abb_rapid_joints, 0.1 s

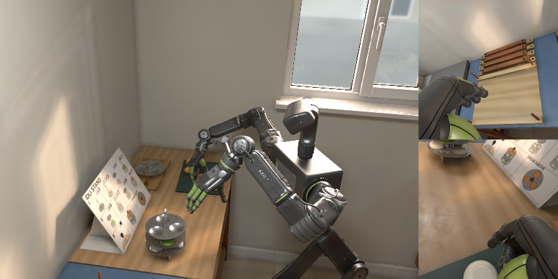R joints 76 106 -99 95 140 -55 -48, 296 -480 65, -15 40 -90, 94 35 0, 46, tips 15 5 124, 15 88 126, 6 44 74, -10 41 66, -21 39 60. L joints 115 41 -69 91 81 -103 47, 502 202 423, 0 0 -100, -100 0 0, 96, tips 15 12 123, 21 -106 124, 4 -106 125, -13 -107 122, -28 -104 102. Torso joints 396. Base. Camera 869 1217 1194, -30 -84 -45, -94 33 3
T_ROB_R: MoveAbsJ [75.8,106.3,-98.5,95.1,140.2,-54.9,-48.4], vmax, fine, tool0;
T_ROB_R: g_MoveTo 45.8;
T_ROB_R: Set_thumb [14.8,5.3,124.5];
T_ROB_R: Set_index [15.2,88.3,125.8];
T_ROB_R: Set_middle [6.4,43.7,74.0];
T_ROB_R: Set_ring [-10.2,40.6,66.4];
T_ROB_R: Set_little [-21.1,38.9,59.7];
T_ROB_L: MoveAbsJ [114.5,41.4,-69.3,91.1,80.8,-102.5,47.1], vmax, fine, tool0;
T_ROB_L: g_MoveTo 96.0;
T_ROB_L: Set_thumb [15.1,12.0,123.1];
T_ROB_L: Set_index [21.1,-105.7,124.2];
T_ROB_L: Set_middle [4.0,-106.2,125.3];
T_ROB_L: Set_ring [-12.5,-106.9,121.5];
T_ROB_L: Set_little [-28.1,-104.4,102.2];
Set_torso [395.9];
Set_base [0.0,0.0,0.0];

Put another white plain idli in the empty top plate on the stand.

T_ROB_R: MoveAbsJ [75.7,105.9,-99.4,94.7,140.7,-54.3,-49.3], vmax, fine, tool0;
T_ROB_R: g_MoveTo 45.7;
T_ROB_R: Set_thumb [14.8,5.4,124.5];
T_ROB_R: Set_index [15.2,88.5,125.8];
T_ROB_R: Set_middle [6.4,43.7,73.8];
T_ROB_R: Set_ring [-10.3,40.7,65.8];
T_ROB_R: Set_little [-20.9,39.3,59.6];
